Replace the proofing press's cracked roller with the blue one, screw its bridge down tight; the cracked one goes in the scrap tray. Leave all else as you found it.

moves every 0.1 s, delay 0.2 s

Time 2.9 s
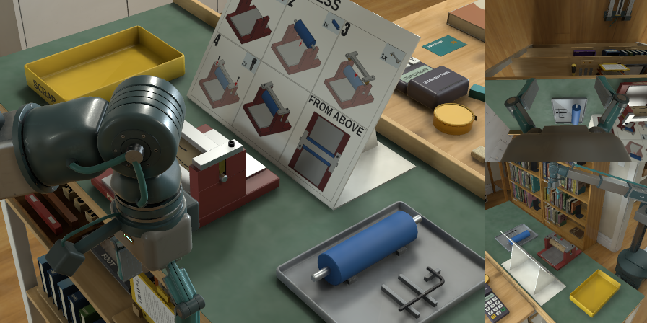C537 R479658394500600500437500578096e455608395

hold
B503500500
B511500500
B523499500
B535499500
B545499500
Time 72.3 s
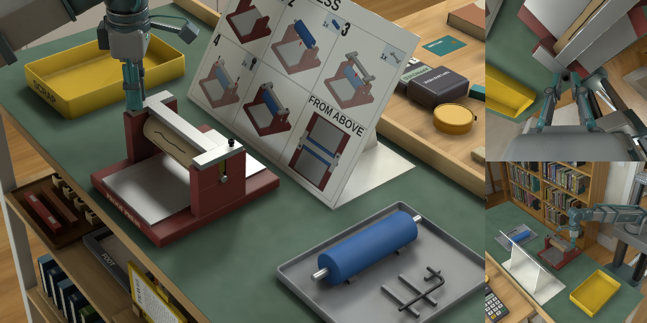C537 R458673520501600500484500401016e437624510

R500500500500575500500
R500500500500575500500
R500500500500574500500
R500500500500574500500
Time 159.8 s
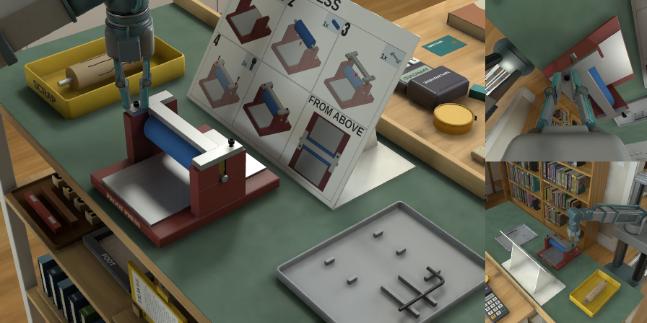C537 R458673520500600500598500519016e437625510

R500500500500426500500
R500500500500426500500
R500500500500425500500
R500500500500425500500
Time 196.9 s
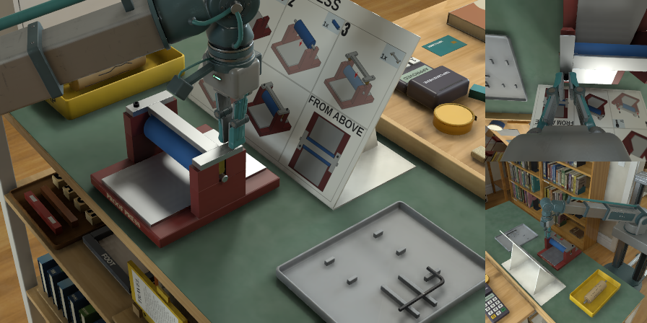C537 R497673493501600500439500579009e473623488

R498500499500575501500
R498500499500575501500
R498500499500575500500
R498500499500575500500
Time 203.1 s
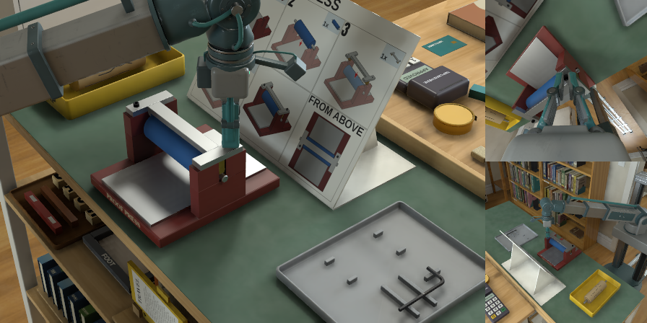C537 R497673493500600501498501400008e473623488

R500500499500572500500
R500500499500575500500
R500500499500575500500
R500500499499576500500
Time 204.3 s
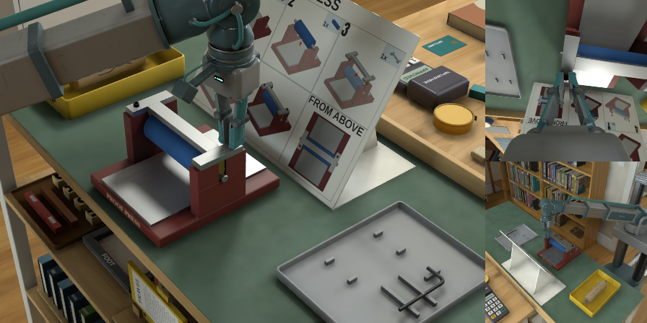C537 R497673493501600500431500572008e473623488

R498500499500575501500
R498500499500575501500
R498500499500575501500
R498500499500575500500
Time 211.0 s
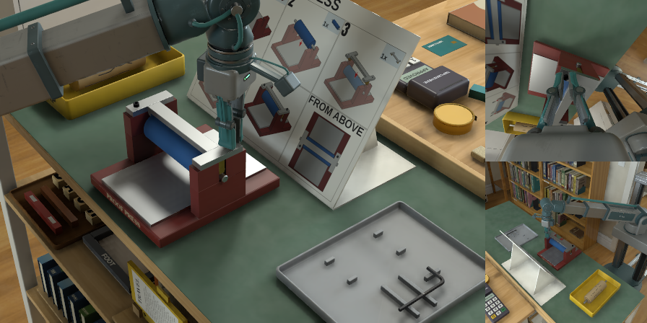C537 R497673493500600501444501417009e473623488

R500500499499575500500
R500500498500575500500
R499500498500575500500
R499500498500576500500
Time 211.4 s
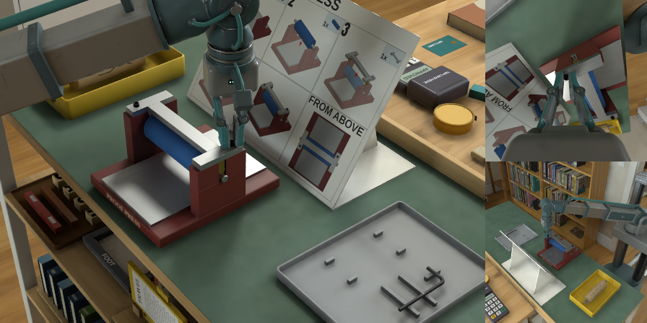C537 R497673493501600500401501487009e473623488

R499500498500576501500
R499500498500576501500
R499500499500575501500
R498500499500575501500
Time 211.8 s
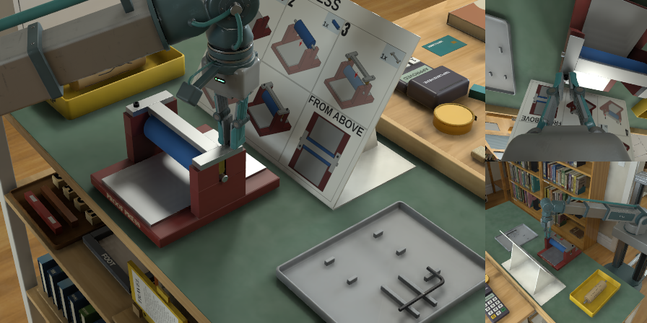C537 R497673493501600500424501565009e473623488

R498500499500575501500
R498500499500575501500
R498500499500575501500
R498500499500576501500
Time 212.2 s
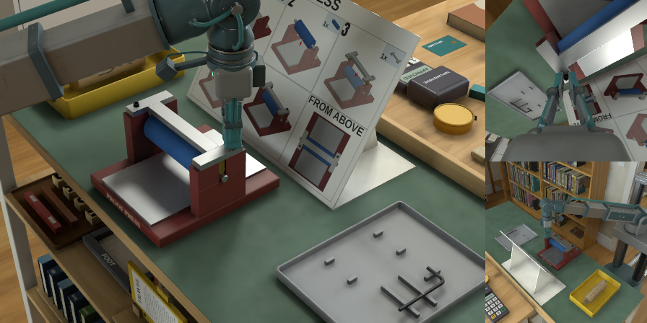C537 R497673493501600500497500600009e473623488

R498500499500576501500
R498500500500576501500
R498500500500575501500
R499500500500575501500
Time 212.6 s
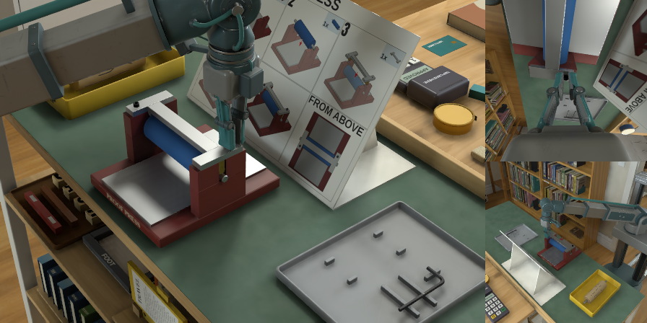C537 R497673493500600500573500569009e473623488

R499500500500575500500
R499500500500575500500
R499500500500575500500
R499500500500575500500
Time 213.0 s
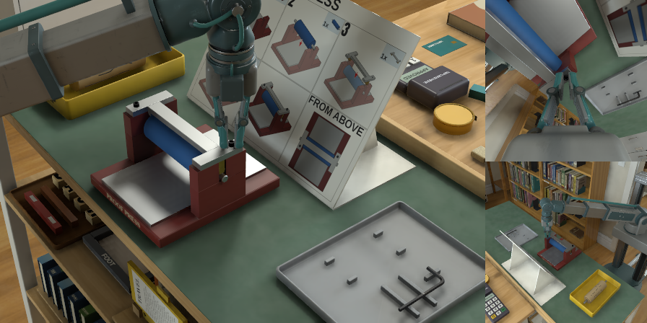C537 R497673493500600500600500492009e473623488

R499500500500571500500
R500500500500551500500
R500500500500529500510
R500500500500511500507
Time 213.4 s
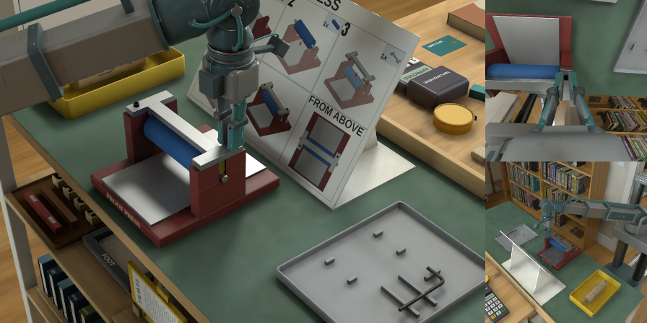C537 R497673493500600500561500421009e473623488

hold
hold
hold
hold
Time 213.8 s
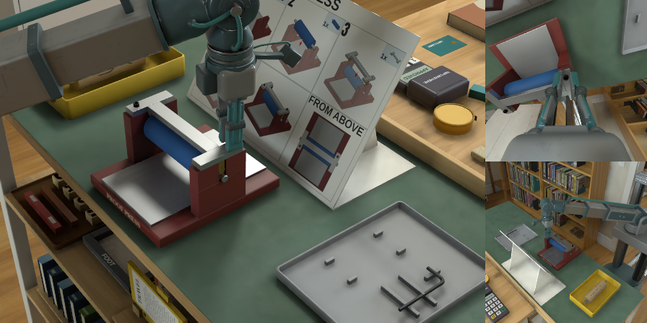C537 R497673493500600500539500408016e473623488

hold
R500500500500477500500
R500500500500454500500
R500500500500435500500
R500500500500428500500
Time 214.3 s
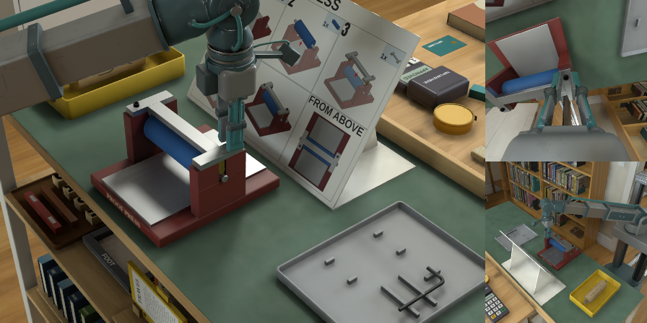C537 R497673493500600500549500413016e473623488

R500500500500426500500
R500500500500425500500
R500500500500425500500
R500500500500425500500
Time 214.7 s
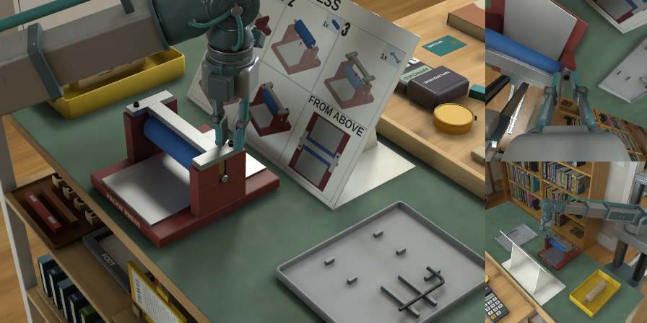C537 R497673493500600500597500474016e473623488

R500500500500426500500
R500500500500426500500
R500500500500426500500
R500500500500425500500
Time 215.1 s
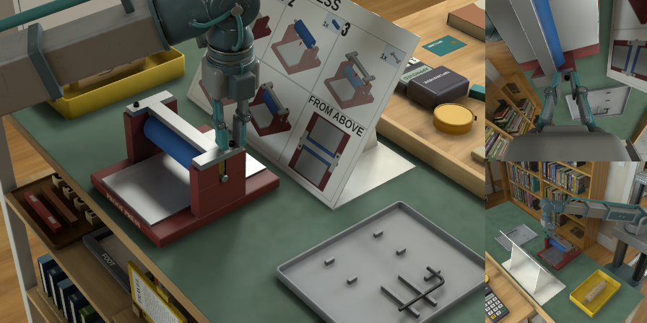C537 R497673493500600500584500554016e473623488

R500500500500425500500
R500500500500425500500
R500500500500425500500
R500500500500425500500
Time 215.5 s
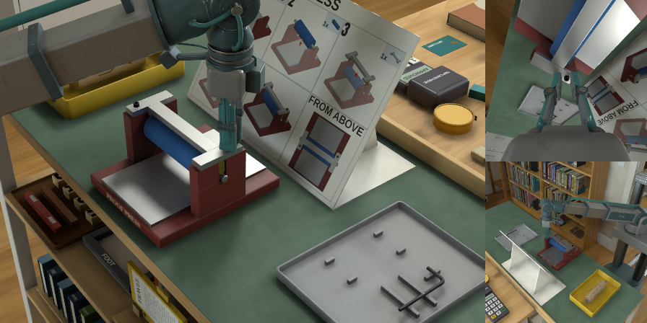C537 R497673493500600500516500599016e473623488

R500500500500426500500
R500500500500426500500
R500500500500426500500
R500500500500425500500
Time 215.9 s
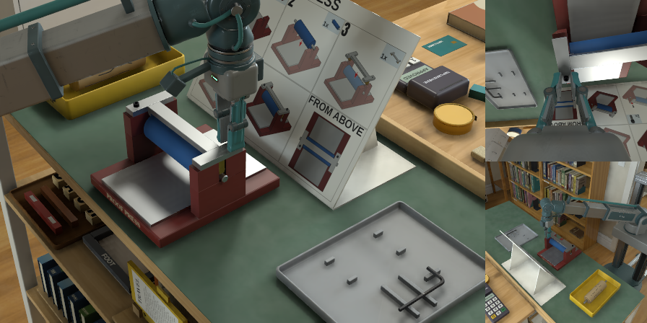C537 R497673493500600500437500578016e473623488

R500500500500425500500
R500500500500425500500
R500500500500425500500
R500500500500425500500
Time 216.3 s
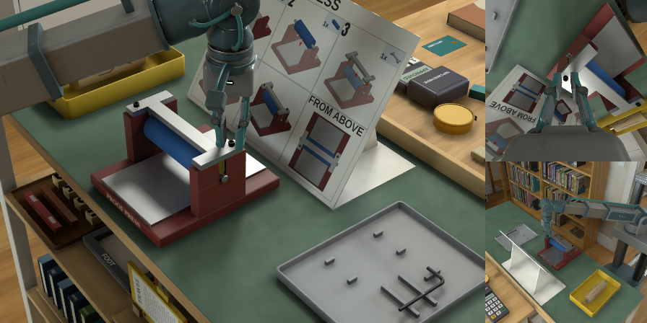C537 R497673493500600500400500505016e473623488

R500500500500425500500
R500500500501426500500
R500500500501426500500
R500500500501429500500
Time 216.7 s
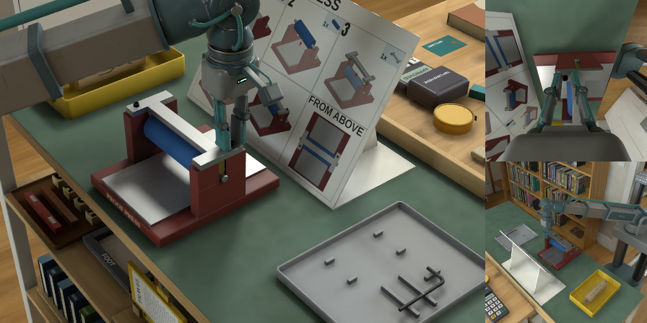C537 R497673493500600500429500429016e473623488

R500500500500448500500
hold
hold
R500500500500497500484
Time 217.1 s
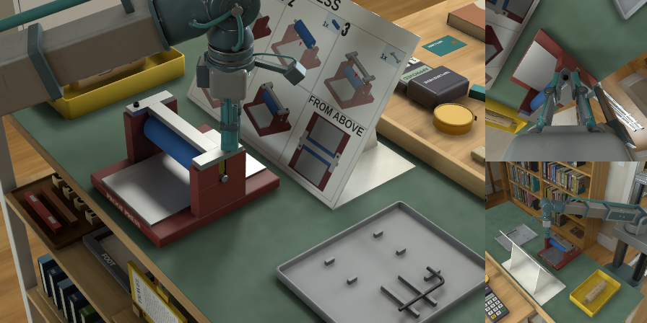C537 R497673493500600500493500400016e473623488

hold
hold
hold
hold
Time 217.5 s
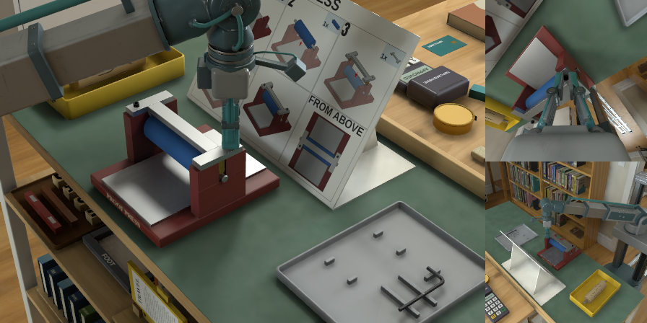C537 R497673493500600500499500400009e473623488

hold
R500500499500523500500
R500500499500547500500
R500500499500566500500
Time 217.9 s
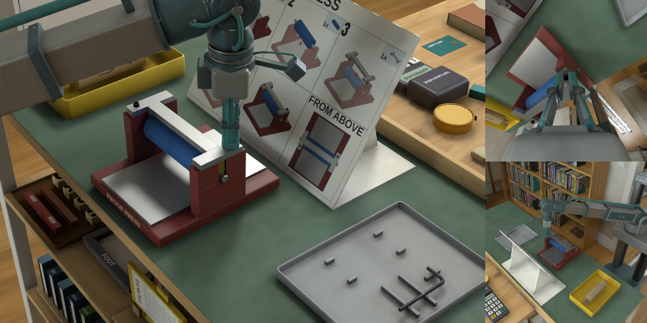C537 R497673493500600500498500400008e473623488

R500500499499572500500
R500500499499574500500
R500500499499575500500
R500500499499575500500
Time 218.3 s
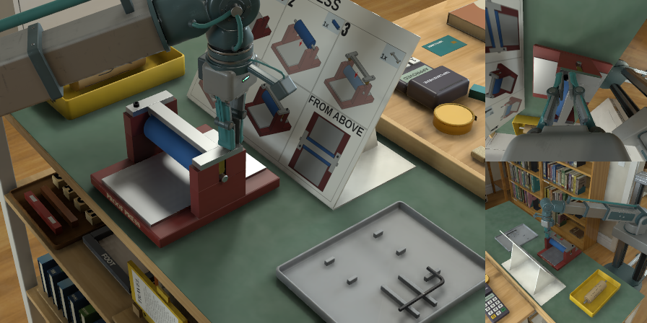C537 R497673493500600501435501424008e473623488

R500500498499575500500
R500500498500575500500
R499500498500576500500
R499500498500576500500
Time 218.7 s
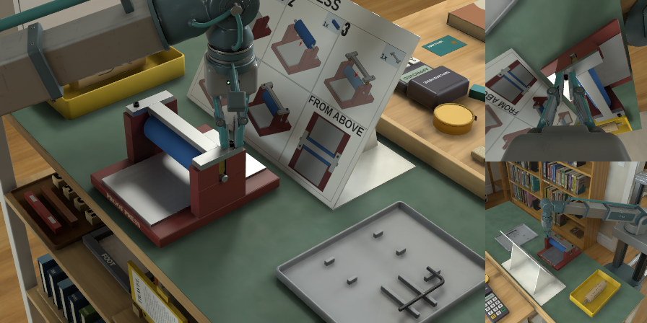C537 R497673493501600500400501497008e473623488

R499500498500576501500
R499500498500575501500
R499500498500575501500
R498500499499575501500
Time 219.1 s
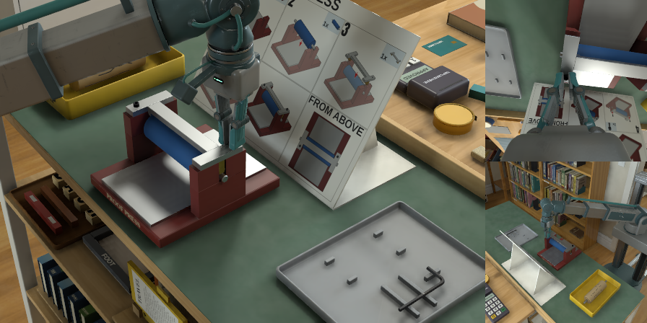C537 R497673493501600500431500573008e473623488

R498500499499575501500
R498500499500575501500
R498500499500575501500
R498500499500575501500
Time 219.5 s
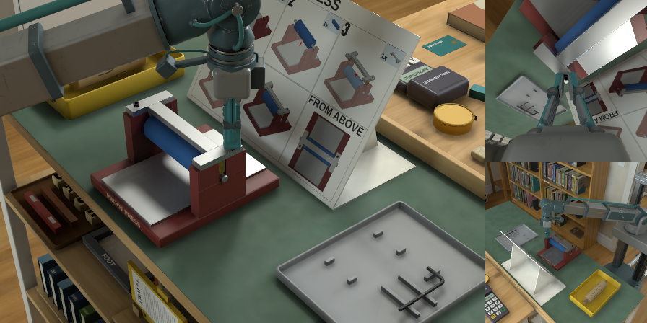C537 R497673493500600500508500600008e473623488

R498500499500575501500
R498500500500576500500
R498500500500576500500
R499500500500575500500
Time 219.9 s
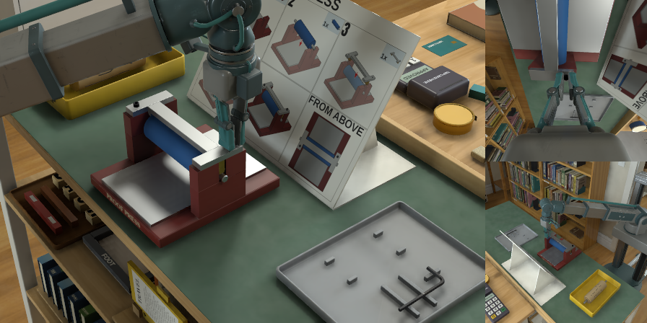C537 R497674493500600500579500561008e474623488

R499500500500575500500
R499500500500575500500
R499500500500575500500
R499500500500575500500
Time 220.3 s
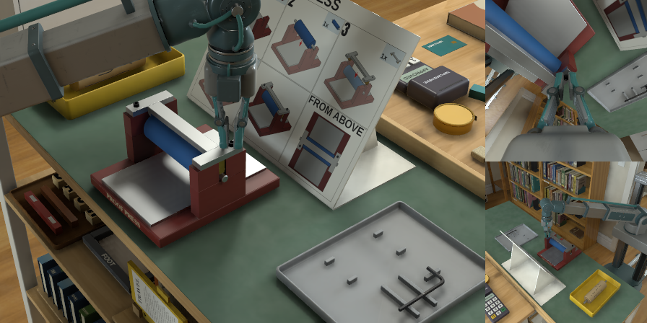C537 R497674493500600500598500482008e473623488

R500500500500571500500
R500500500500551500500
R500500500500529500510
R500500500500511500508
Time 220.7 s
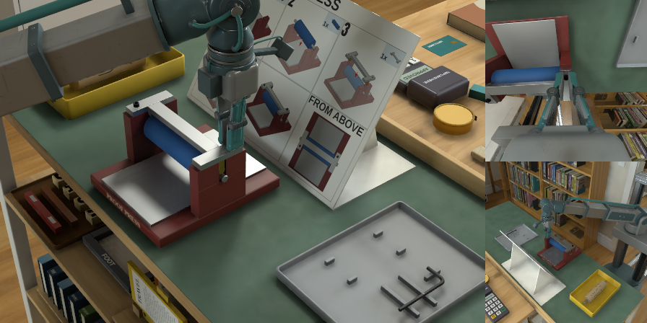C537 R497674493500600500554500416008e473624488

hold
hold
hold
hold
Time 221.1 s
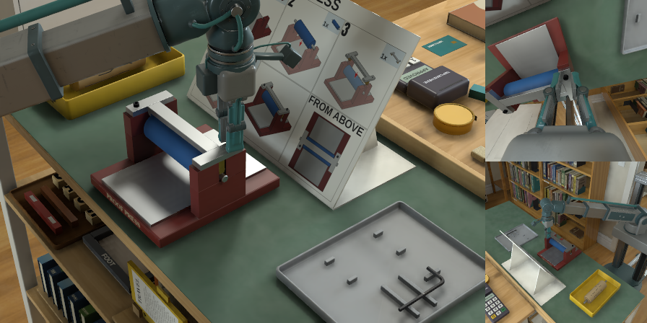C537 R497674493500600500539500408016e473624488

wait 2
R500500500500477500500
R500500500500454500500
R500500500500435500500
R500500500500428500500
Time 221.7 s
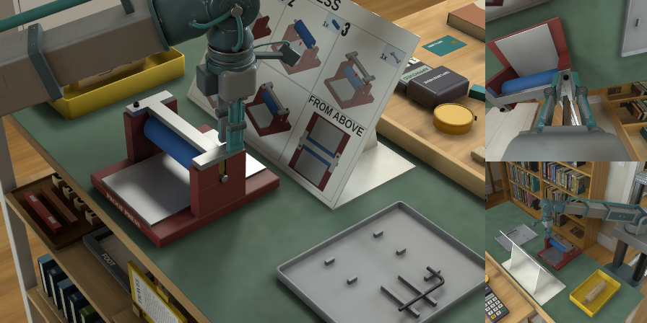C537 R497674493500600500550500413016e473624488

R500500500500426500500
R500500500500425500500
R500500500500425500500
R500500500500425500500
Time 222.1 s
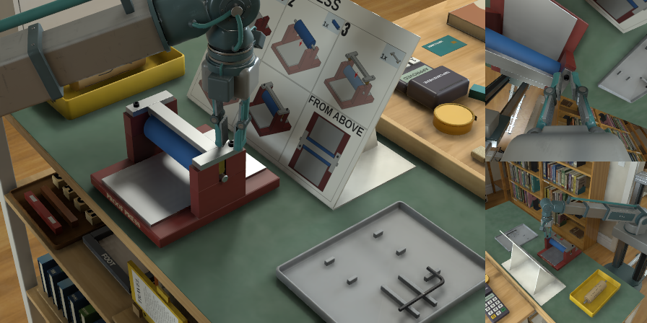C537 R497674493500600500597500474016e473624488

R500500500500426500500
R500500500500426501500
R500500500500426501500
R500500500500425500500
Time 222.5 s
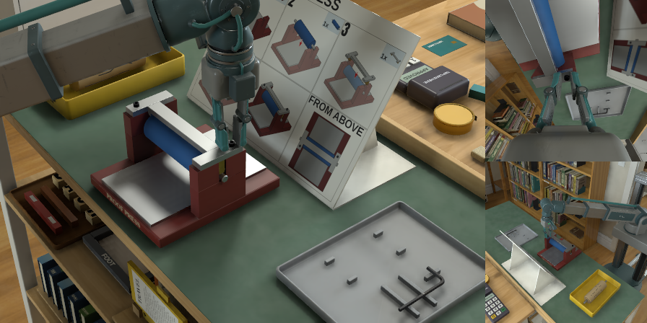C537 R497674493500600500584500554016e473624488

R500500500500425500500
R500500500500425500500
R500500500500425500500
R500500500500425500500
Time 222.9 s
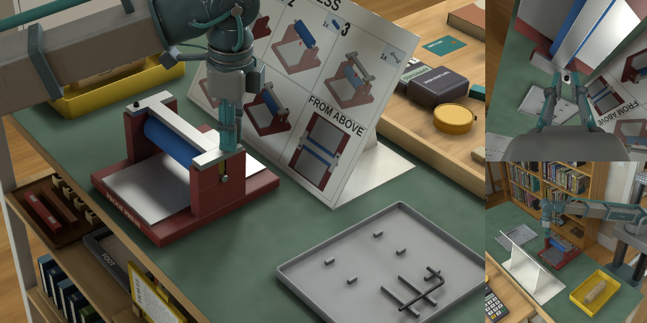C537 R497674493500600500516500599016e473624488

R500500500500426500500
R500500500500426500500
R500500500500426500500
R500500500500425500500
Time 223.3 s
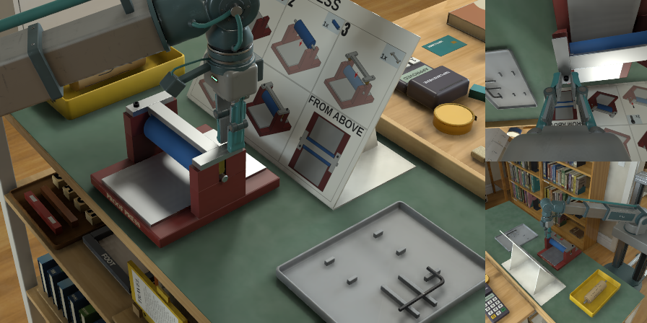C537 R497674493500600500437500578016e473624488

R500500500500425500500
R500500500500425500500
R500500500500425500500
R500500500500425500500
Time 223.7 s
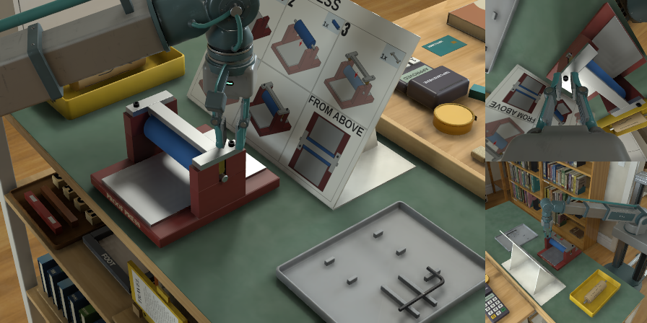C537 R497674493500600500400500505016e473624488

R500500500500426500500
R500500500500426500500
R500500500500426500500
R500500500500429500500
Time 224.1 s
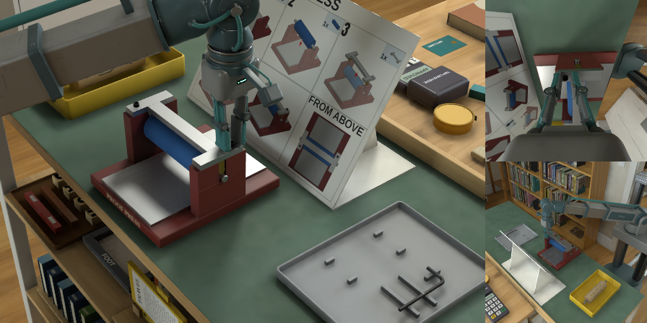C537 R497674493500600500429500429016e473624488

R500500500500448500500
hold
hold
R500500500500497500484
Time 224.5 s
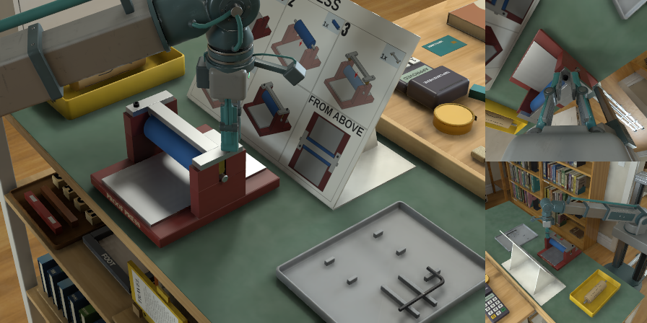C537 R497674493500600500493500400016e473624488

hold
hold
hold
hold
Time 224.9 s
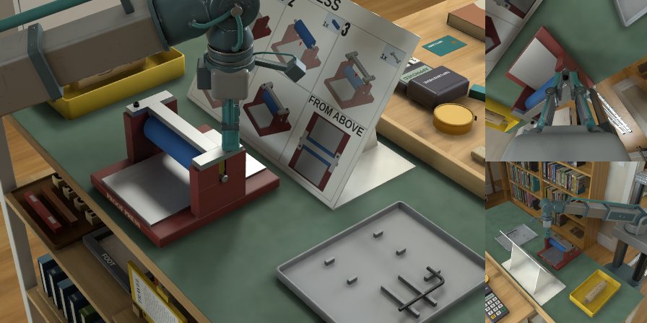C537 R497674493500600500498500400009e473624488

hold
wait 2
R500500499500523500500
R500500499500546500500
R500500499500565500500
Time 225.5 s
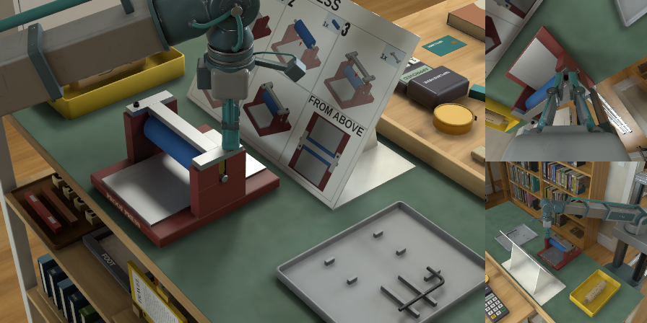C537 R497674493500600500498500400009e473624488

R500500499500572500500
R500500499500575500500
R500500499500575500500
R500500499500576500500
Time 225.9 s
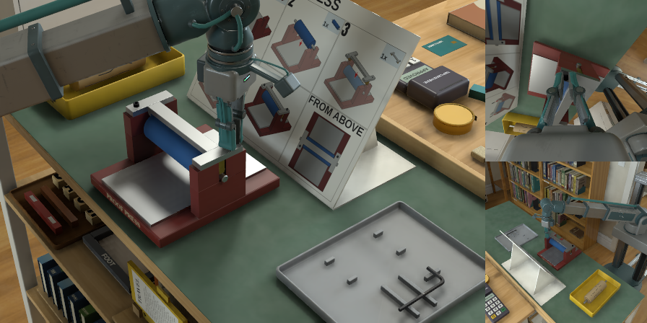C537 R497674493500600500443500418009e473624488

R500500499500575500500
R499500499500576500500
R499500499500575500500
R499500498500575501500
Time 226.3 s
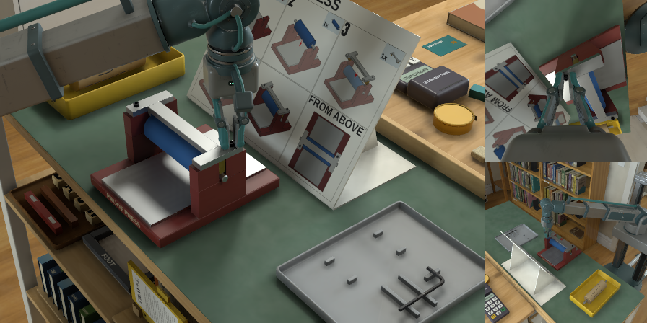C537 R497674493501600500401501487009e473624488

R499500498500575501500
R499500499500576501500
R499500499499576501500
R499500499499575501500
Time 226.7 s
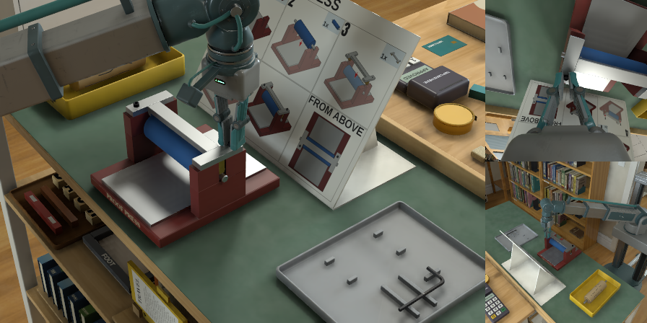C537 R497674493501600500424500565009e473624488

R499500499500575501500
R499500499500575500500
R500500499500575500500
R500500499499575500500
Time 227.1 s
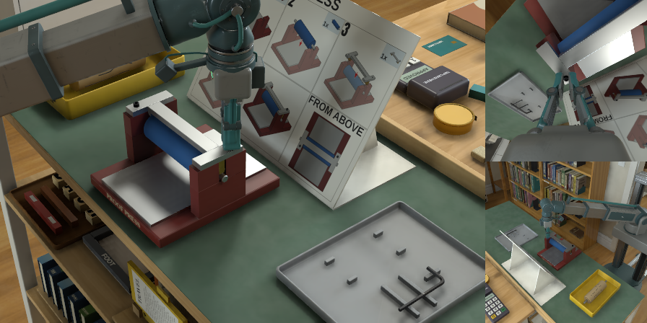C537 R497674493500600500498500600008e473624488

R500500499499575500500
R500500499499575500500
R500500499500575500500
R499500499500575500500
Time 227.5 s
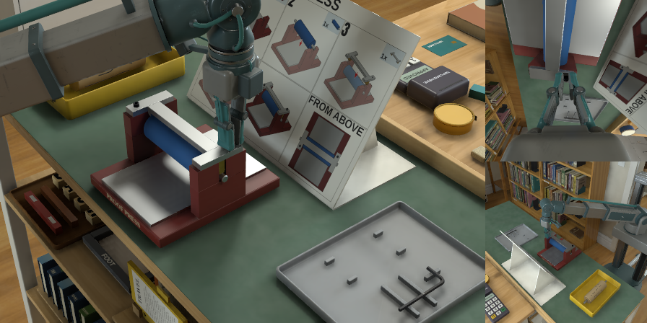C537 R497674493500600500572500569009e473624488

R499500499500575500500
R499500499500575500500
R499500500500576500500
R499500500500575500500
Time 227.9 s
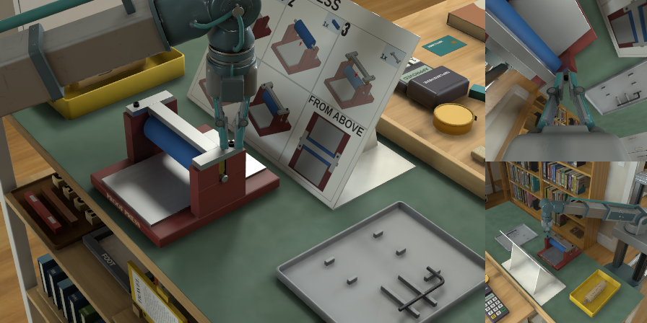C537 R497674493500600500600500493009e474624488

R500500500500571500500
R500500500500552500500
hold
hold
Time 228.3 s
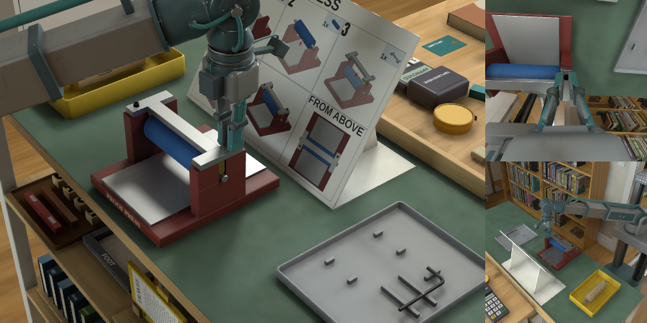C537 R497674493500600500561500421008e473624488

hold
hold
hold
R500500500500501500516
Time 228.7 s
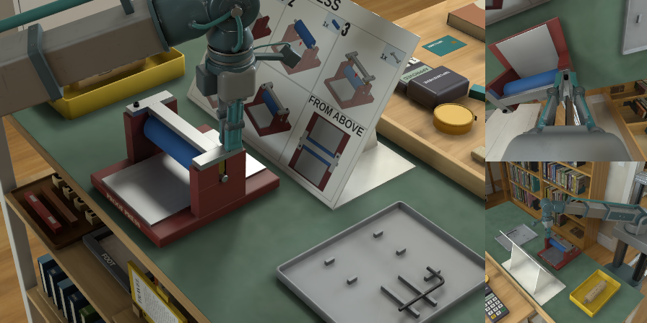C537 R497674493500600500540500408008e473624488

hold
hold
hold
hold
hold
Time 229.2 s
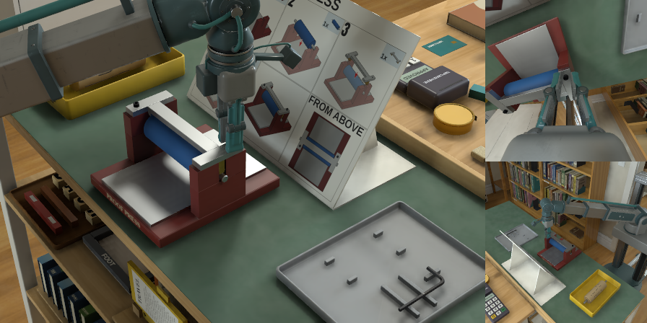C537 R497674493500600500539500408022e473624488

R503492498500499500491
R508476493501498501500
R520470484502497502500
R534477472504496502500
